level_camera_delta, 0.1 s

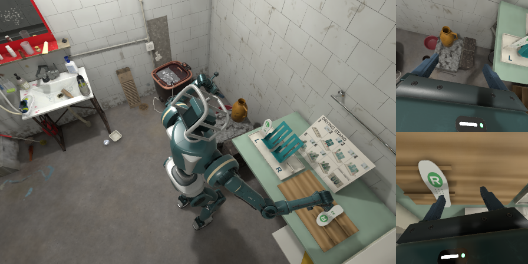R 718 1379 419, 29 95 13, -61 8 79, 82. L 147 1203 1166, 57 77 27, 43 0 -90, 104. Base. Camera 2292, 0 83 56, 100 0 0

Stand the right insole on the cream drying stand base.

R500500500500500500500 L500500500 B500500500
